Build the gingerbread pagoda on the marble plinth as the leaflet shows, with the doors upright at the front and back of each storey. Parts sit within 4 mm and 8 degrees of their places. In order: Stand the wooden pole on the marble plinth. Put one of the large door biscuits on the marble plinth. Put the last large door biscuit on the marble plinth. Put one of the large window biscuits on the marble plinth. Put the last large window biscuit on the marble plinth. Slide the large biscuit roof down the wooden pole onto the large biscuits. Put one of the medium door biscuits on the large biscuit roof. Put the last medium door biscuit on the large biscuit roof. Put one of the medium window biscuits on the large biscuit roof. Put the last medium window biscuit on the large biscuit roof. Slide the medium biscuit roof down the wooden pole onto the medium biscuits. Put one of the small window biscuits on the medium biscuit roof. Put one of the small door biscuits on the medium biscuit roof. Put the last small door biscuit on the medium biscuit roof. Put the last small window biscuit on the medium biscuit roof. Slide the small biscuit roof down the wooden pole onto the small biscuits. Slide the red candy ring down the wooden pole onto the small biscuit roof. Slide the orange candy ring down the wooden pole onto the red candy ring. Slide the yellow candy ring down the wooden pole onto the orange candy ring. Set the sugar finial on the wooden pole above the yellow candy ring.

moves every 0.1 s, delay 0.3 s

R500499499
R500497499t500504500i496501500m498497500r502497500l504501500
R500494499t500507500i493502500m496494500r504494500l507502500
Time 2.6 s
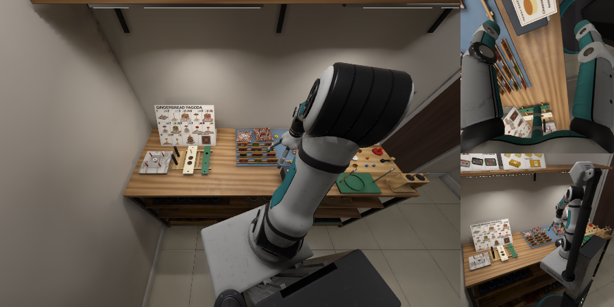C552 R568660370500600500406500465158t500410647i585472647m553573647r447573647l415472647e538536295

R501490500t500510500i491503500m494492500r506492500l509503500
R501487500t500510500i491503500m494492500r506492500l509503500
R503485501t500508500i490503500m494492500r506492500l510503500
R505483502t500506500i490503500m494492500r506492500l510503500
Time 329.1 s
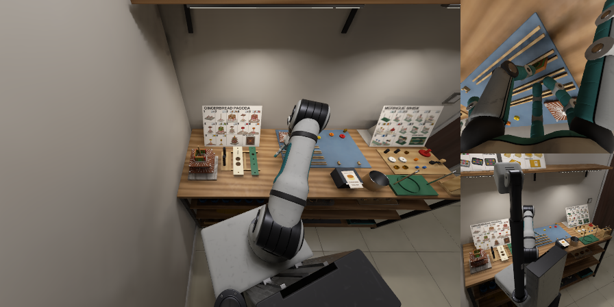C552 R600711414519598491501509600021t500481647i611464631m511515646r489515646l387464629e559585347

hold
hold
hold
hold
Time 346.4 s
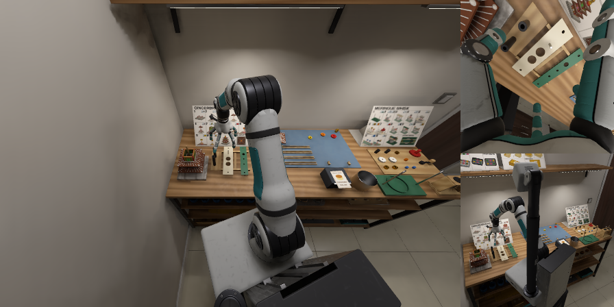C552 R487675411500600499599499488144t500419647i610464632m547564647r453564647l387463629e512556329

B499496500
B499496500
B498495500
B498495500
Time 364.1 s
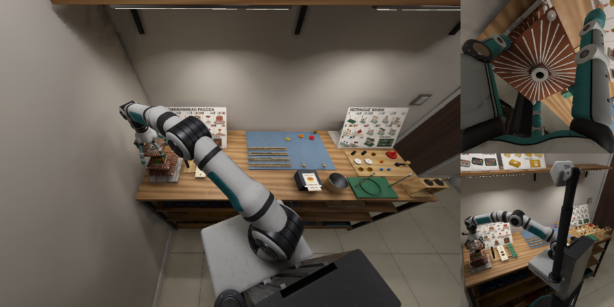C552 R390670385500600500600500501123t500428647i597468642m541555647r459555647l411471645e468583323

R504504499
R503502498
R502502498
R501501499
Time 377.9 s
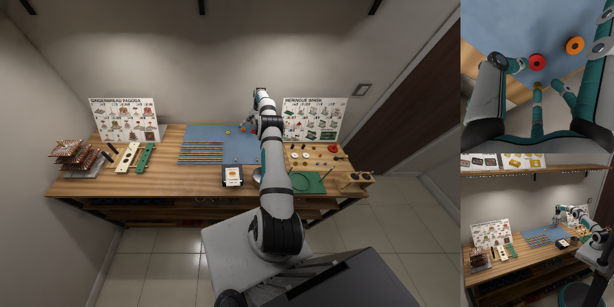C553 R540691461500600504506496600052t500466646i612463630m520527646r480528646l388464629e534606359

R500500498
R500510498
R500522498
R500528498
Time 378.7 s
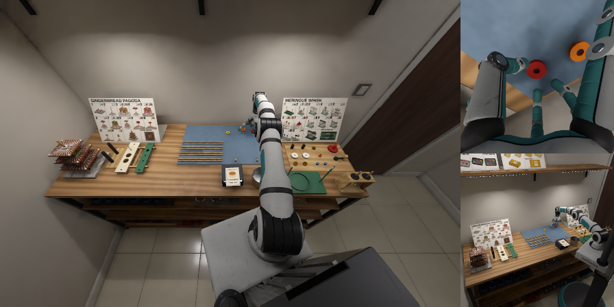C553 R540701461500600503506497600052t500466646i612463630m520527646r480528646l388464629e534612360

Rt500501500i501500499r500499500
Rt500504500m498497500r502497500
Rm498496500r502496500
Rt500505500m498496500r502496500
Rt500504500m497496500r503496500
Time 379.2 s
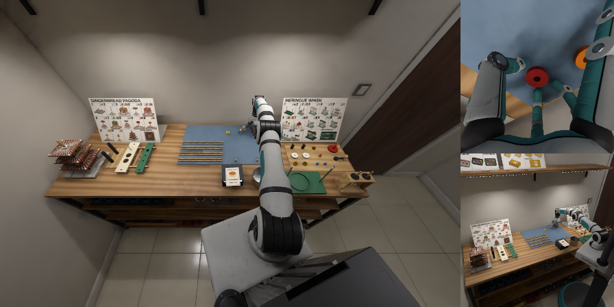C553 R540704461500600504506496600051t500466646i611464631m520527646r480527646l388464629e534613360

Rt500504500m497497500r503496500
R500499499t500504500m497497500
Rt500504500m497496500r503496500
Rt500501500m500499500r501500500
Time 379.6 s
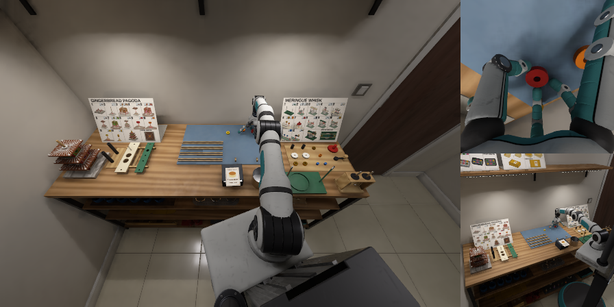C553 R540704461500600504506496600042t500471646i611464631m517523646r483523646l388464629e534613360

Rt500504498i501500499m498497498r503497498l501500501
Rt500509495i498500501m495493496r505493496l505502505
Rt500513493i495501504m493491494r507490494l506502505
Rt500512494i494502505m493491495l506502505
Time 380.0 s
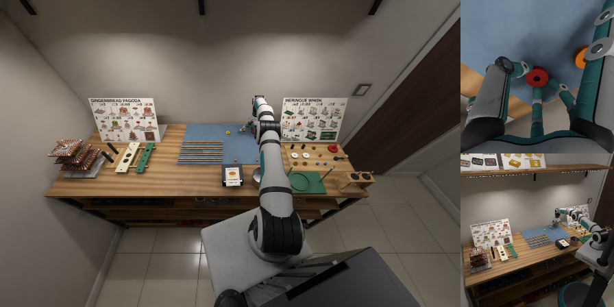C553 R540704461500600504506496600036t500474647i611464631m515521647r485521647l388464629e534613360

Ri496502503l506502505
Ri497501502l506502505
Rl506502504
Rl506502504
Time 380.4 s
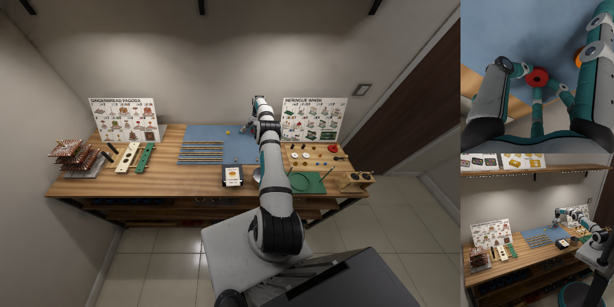C553 R540704461500600504506496600034t500475646i603466638m515520646r486520646l394466635e534613360

Ri502499499l505501503
R500494498l506502504
R500486498500499500500
R497474497500495500500
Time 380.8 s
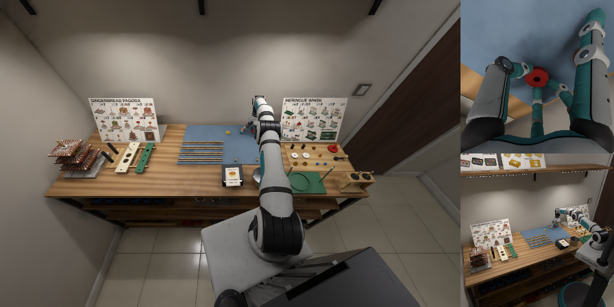C553 R540704461500600504506496600034t500475646i597468642m515520646r486520646l400468640e534613360

R494465494500491500500
R484460487500488500500
R474459479500488500500
R466460473500489499500
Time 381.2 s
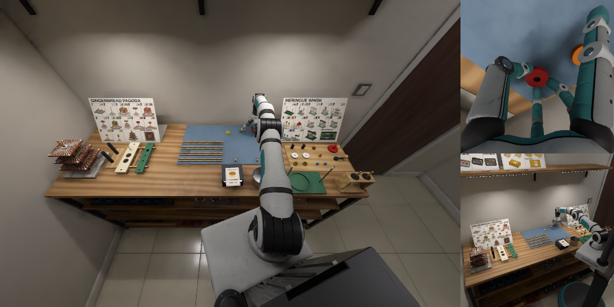C553 R539697460500600504501496600034t500475646i599467640m515520646r486520646l406470643e534605359

R460464468500490499500
R455467466500490500500
R453470465500490500500
R452473465499491500500
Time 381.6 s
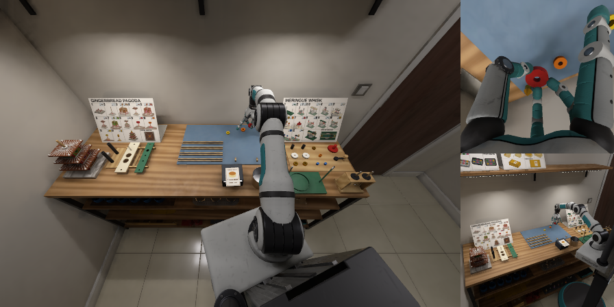C553 R530682453500600504486496599034t500475646i600467640m515520646r486520646l406470644e530586354

R453476465499491501500
R455477466499490501500
R457479467499490500500r505490496
R458480469499491500500
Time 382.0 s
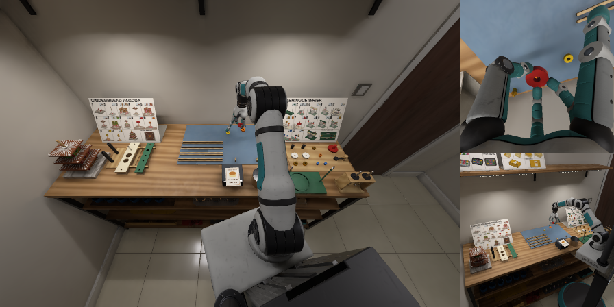C552 R508668437500600505471496596034t500475646i600467640m515520646r486520646l406470644e519564339

R460481470500491500500
R462482471500491501500
R463483472499491501500
R464484473499491500500
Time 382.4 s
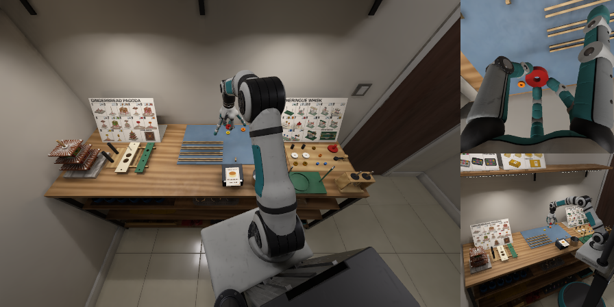C552 R491661425499600504459496591034t500475646i600467640m514520646r485520646l406470644e515557332

R465484474500491500500
R467485474500491500500r507490495
R468485475499491501500
R469486476499492501500
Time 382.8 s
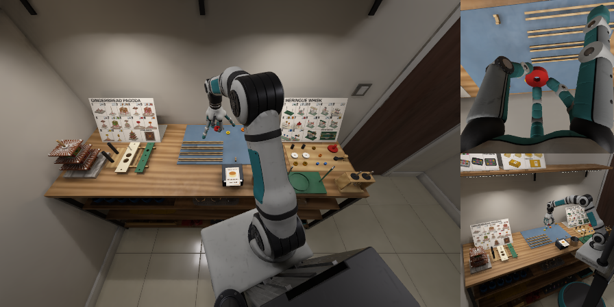C552 R473653412499600504446496584034t500475646i600467640m514521646r485520646l406470644e509550321

R470486477500492500500
R472487478500492500500
R474488480500493501500
R482491485500495501500
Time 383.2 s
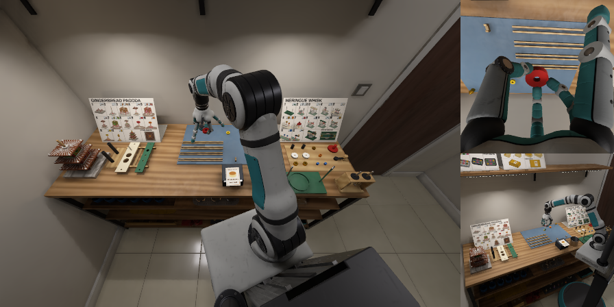C552 R459647402498600504436496576034t500475646i600467640m514520646r485520646l406470644e506547315

R492496492
R499498498499499500500
hold
hold
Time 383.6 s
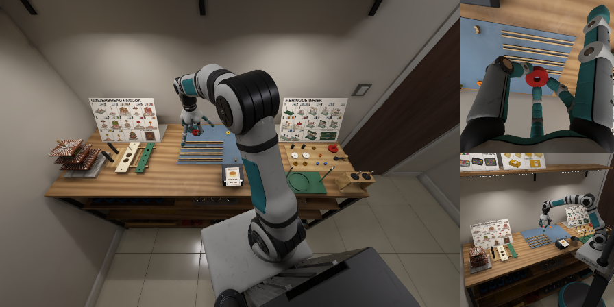C552 R449643395498600504429496570034t500475646i600467640m514520646r485520646l406470644e504546312

B501502500
R502499499 B502507500
B505515500
B508523500
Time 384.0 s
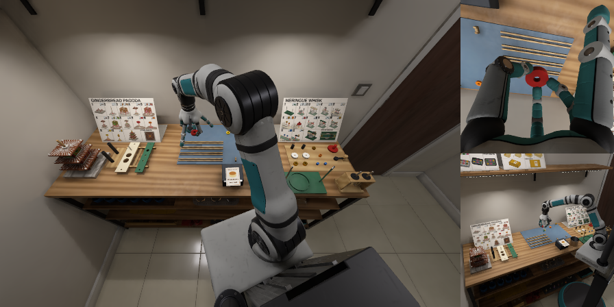C552 R449643395498600503429496570034t500475646i600467640m514520646r485520646l406470644e504547312

B511530500
B513537499
B516544499
B518550499
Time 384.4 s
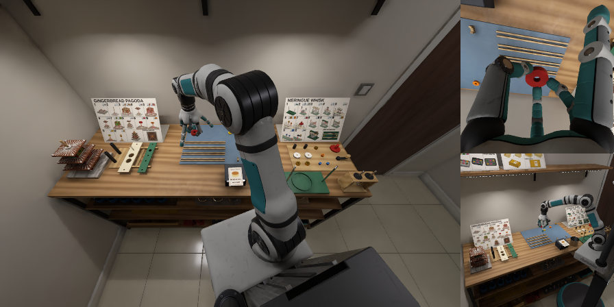C552 R449643395498600503429496570034t500475646i600467640m514520646r485520646l406470644e501547312

B519554500
B520559500
B522563500
B524566499
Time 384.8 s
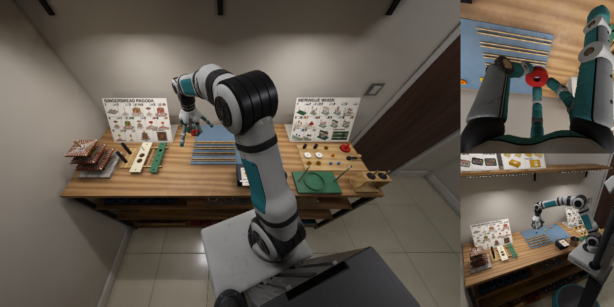C552 R449643395498600503429496570034t500475646i600467640m514520646r485520646l406470644e503547312

B524567499
B524568499
B524568499
B524567499
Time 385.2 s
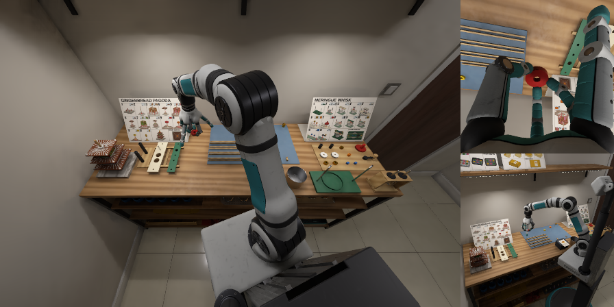C552 R449643395498600503429496570034t500475646i600467640m514520646r485520646l406470644e500547312

B523565500
B522563500
B521559499
Rt500511495r507489494 B520554499
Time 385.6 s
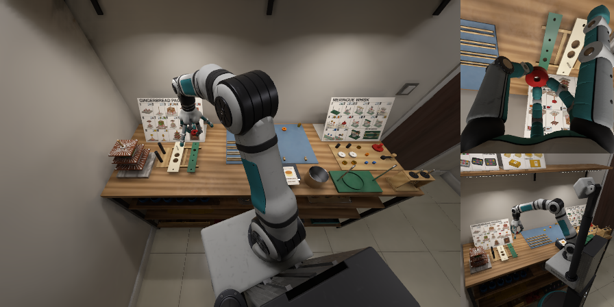C552 R449643395498600503429496570034t500475646i600467640m514520646r485520646l406470644e500546312

B517549500
B515544500
B513537500
B511530500
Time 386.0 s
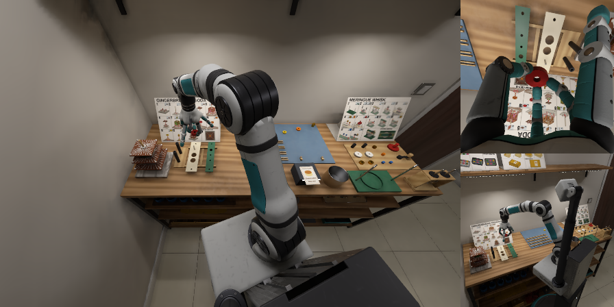C552 R450643395498600503429496570034t500475646i600467640m514520646r485520646l406470644e502546312

B508522500
B505514499
B502507500
hold
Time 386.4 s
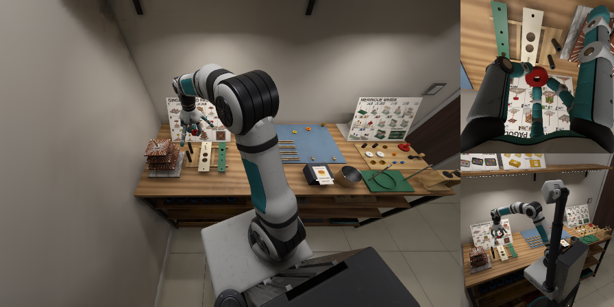C552 R450643395498600503429496570034t500475646i600467640m515520646r485520646l406470644e504546312

hold
hold
hold
hold
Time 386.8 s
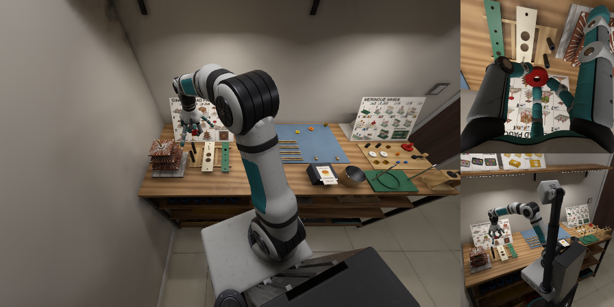C552 R450643395498600503429496570034t500475646i600467640m515520646r485520646l406470644e504546312

hold
hold
R497489498500498500500
R490480497500496500500
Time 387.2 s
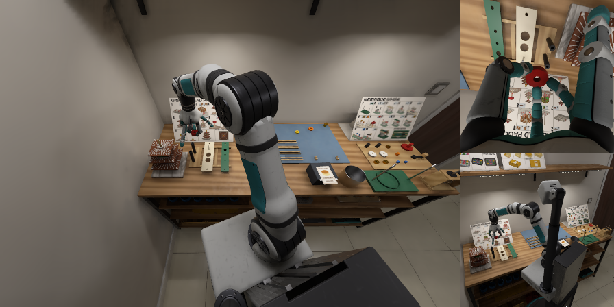C552 R449643395498600503429496570034t500475646i600467640m515520646r485520646l406470644e504547312

R474479495501493499500
R459486493501491499500
R450497492501490499500
R450506493500490500500m495492496
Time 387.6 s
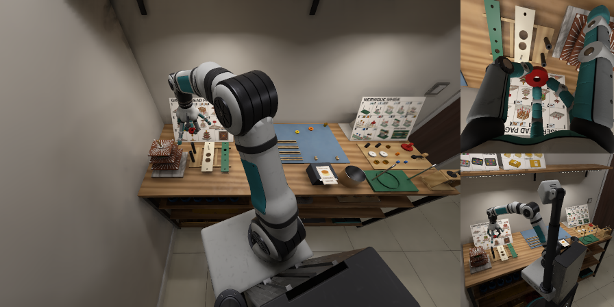C552 R443637394498600504425496566034t500475646i600467640m515520646r485520646l406470644e502547312

R454511493500491500500
R459512494500493501500
R466511495501494501500
R474509496501495501500
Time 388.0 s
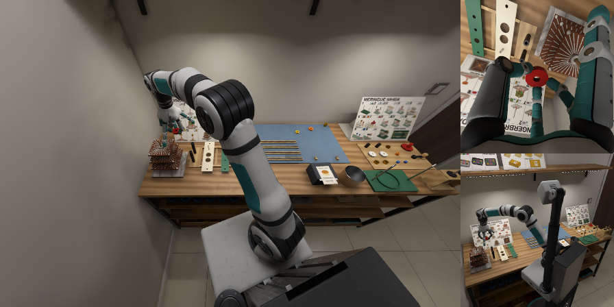C552 R422639391499600504416497554034t500475646i600467640m515520646r485520646l406470644e491554315

R487505498
R497501499
hold
hold
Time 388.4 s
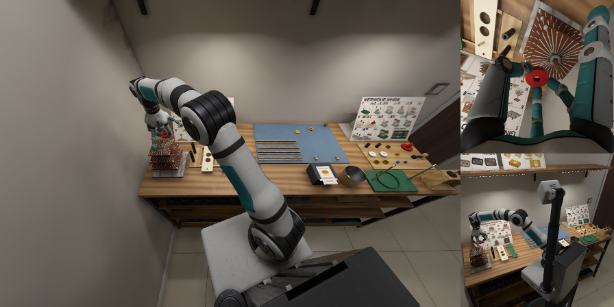C552 R411643389499600504413497548034t500475646i600467640m515520646r485520646l406470644e484560317

hold
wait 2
R503498500
hold
hold
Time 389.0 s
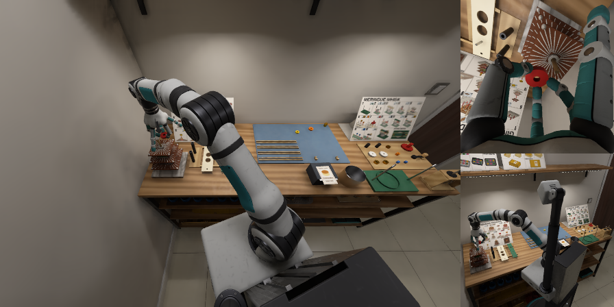C552 R411643390498600504413496549034t500475646i600467640m515520646r485520646l406470644e484560317

hold
R491500495
R482502491499500500500
R478505490
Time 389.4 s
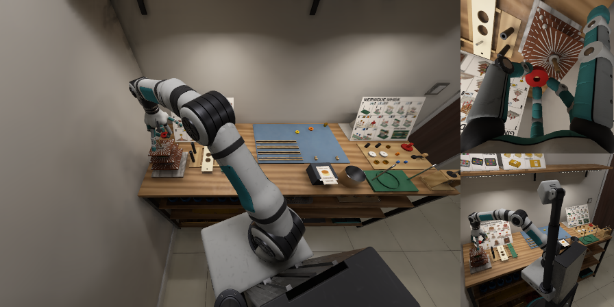C552 R411643390498600504413496549034t500475646i600467640m515520646r485520646l406470644e484560317

R482507491
R490504494
hold
hold
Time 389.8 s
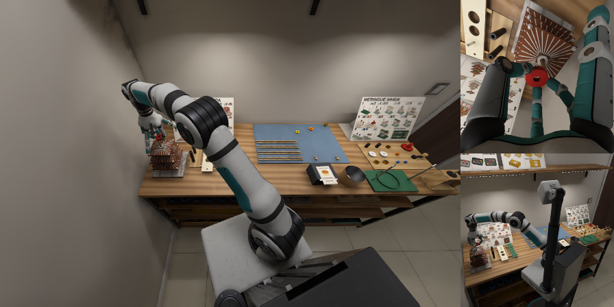C552 R403645386499600503413497549034t500475646i600467640m515520646r485520646l406470644e479564318

hold
hold
R501502500
R501504500
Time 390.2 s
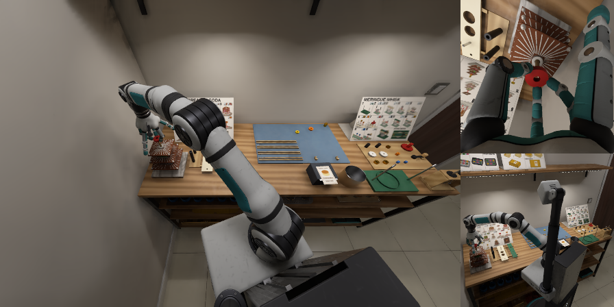C552 R402646386498600503413497549034t500475646i600467640m515520646r485520646l406470644e479565318

R502505499
R502504499
R502504499
R501505499
R501505499
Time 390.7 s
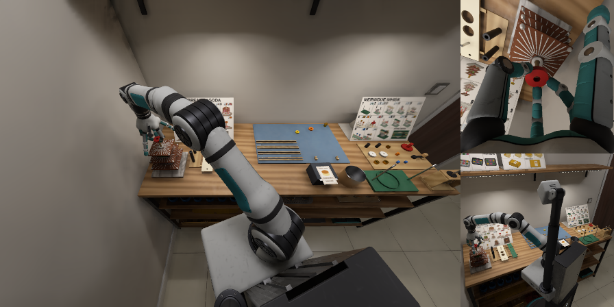C552 R402648386498600503413497549034t500475646i600467640m515520646r485520646l406470644e479565318

R501504499
R502504499
R502505499
R502505500
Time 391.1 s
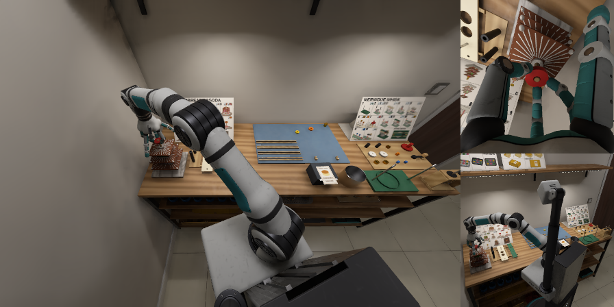C552 R401650386498600503413497549034t500475646i600467640m515520646r485520646l406470644e478566318

R502504500
R502504499
R501504499
R501504499
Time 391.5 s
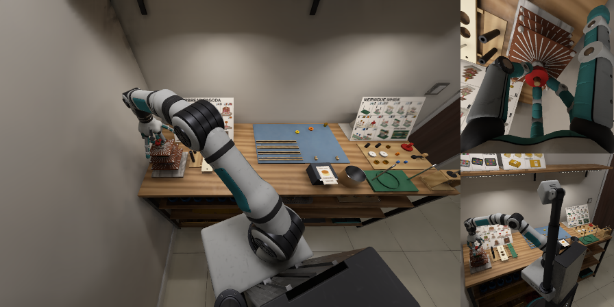C552 R402653386498600503413497549034t500475646i600467640m515520646r485520646l406470644e478566318

R501504499
R502505499
R502505500
R502505500
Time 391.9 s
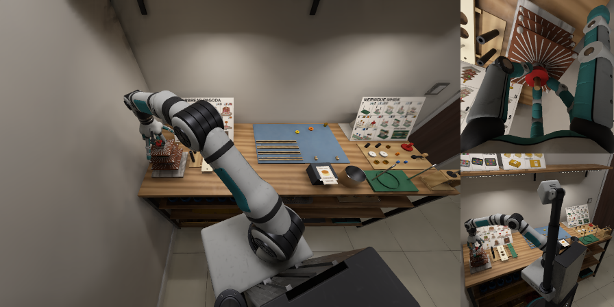C552 R402655386498600503413497549034t500475646i600467640m515520646r485520646l406470644e477567319

R501505499
R501505499
R501504499
hold
